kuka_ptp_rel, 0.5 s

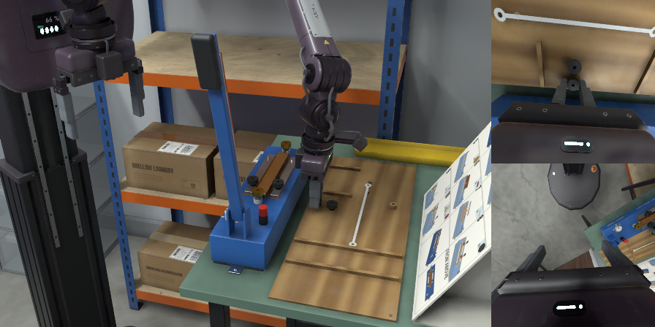R joints 151 12 -119 139 -37 31 -145, 267 -32 325, 0 0 -100, 0 100 0, 110. L joints 67 75 -109 100 -50 -12 -40, 347 398 21, 0 0 -100, 47 -88 0, 23. Torso joints 834. Base. Camera 1037 -448 676, -65 60 -46, 69 72 -3

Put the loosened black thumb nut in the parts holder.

L: GRIP(34.0)
